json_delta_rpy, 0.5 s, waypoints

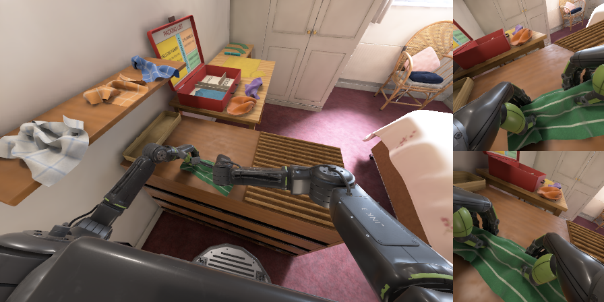R 468 145 714, 8 30 -95, 99 -10 6, 15, tips 17 35 123, 21 63 124, 4 66 125, -12 66 122, -28 62 109. L 488 254 717, 3 -31 -95, -99 11 -6, 14, tips 17 -34 123, 21 -61 125, 4 -65 125, -12 -69 121, -28 -64 109. Base. Head 12 50. Camera 96 18 1315, 63 13 -77, 21 -98 0

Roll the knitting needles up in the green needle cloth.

{"right": {"position": {"x": 2.5, "y": 0.0, "z": 2.5}, "rotation": {"roll": 0.7, "pitch": 5.9, "yaw": 0.1}, "grip": 0.00, "thumb": {"thumb_x": -1.0, "thumb_y": 2.7, "thumb_z": -1.0}, "index": {"index_x": -0.1, "index_y": -1.8, "index_z": -0.6}, "middle": {"middle_x": -0.5, "middle_y": -3.8, "middle_z": -0.8}, "ring": {"ring_x": 0.0, "ring_y": -2.1, "ring_z": -0.9}, "little": {"little_x": 0.0, "little_y": 0.2, "little_z": 0.0}}, "left": {"position": {"x": 0.9, "y": -0.1, "z": 2.3}, "rotation": {"roll": 0.7, "pitch": 6.7, "yaw": 0.3}, "grip": 0.00, "thumb": {"thumb_x": -0.7, "thumb_y": -3.3, "thumb_z": -0.9}, "index": {"index_x": 0.0, "index_y": 0.9, "index_z": -0.8}, "middle": {"middle_x": 0.0, "middle_y": 1.9, "middle_z": -0.4}, "ring": {"ring_x": -0.2, "ring_y": 0.5, "ring_z": 0.4}, "little": {"little_x": 1.0, "little_y": 3.4, "little_z": 0.1}}, "base": {"forward": -0.1, "left": 0.0, "turn_left": 0.0}, "head": {"pan": -0.1, "tilt": 0.0}}
